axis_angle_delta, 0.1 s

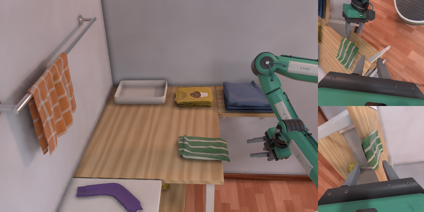R 517 -120 817, 95 -14 -28, 25 -17 95, 62. L 489 84 954, 17 -48 -86, -27 82 -51, 33. Base. Camera 759 1150 1807, 11 -85 -51, -99 -10 -6

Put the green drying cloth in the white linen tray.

right position: 2.3 -2.1 -1.8; rotation: -0.50 -0.66 0.56 8.9; gripper: 6.6
left position: 0.0 -0.1 0.0
base: 0.0 0.0 0.0
